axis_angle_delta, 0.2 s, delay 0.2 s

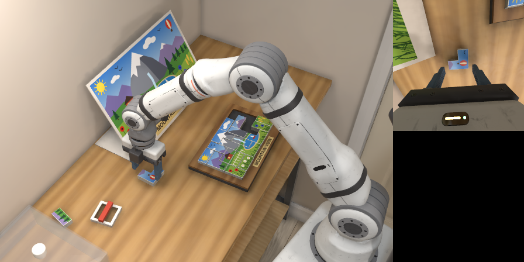R 596 153 47, 0 0 -100, -98 -18 0, 66. Base. Camera -88 724 1136, 45 -52 -73, -75 -66 0

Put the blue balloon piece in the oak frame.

position: 0.1 0.0 -2.2; rotation: 0.21 -0.25 -0.95 0.8
base: 0.0 0.0 0.0
